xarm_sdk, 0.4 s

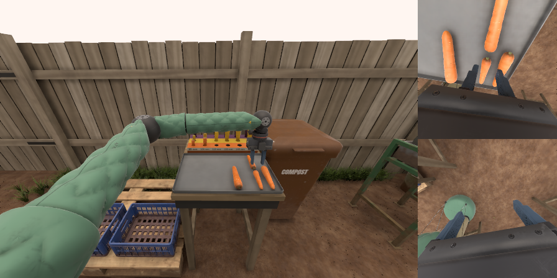R 426 -606 294, 0 0 -100, 0 -100 0, 110. L 748 -100 79, -18 -4 -98, 19 -98 1, 39. Base. Head 12 27. Camera 148 14 500, 87 19 -46, 21 -98 -1
right.set_servo_cartesian([425.7, -605.7, 294.3, -179.9, 0.1, 0.0])
right.set_gripper_position(850)
left.set_servo_cartesian([747.8, -99.9, 79.3, 179.6, 10.7, 11.1])
left.set_gripper_position(303)
base.move(0.0, 0.0, 0.0)
head.move(12.2, 27.1)

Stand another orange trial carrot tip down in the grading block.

right.set_servo_cartesian([425.6, -605.8, 294.2, -179.9, 0.1, 0.0])
left.set_servo_cartesian([728.8, -102.3, 73.2, 179.5, 20.5, 11.1])
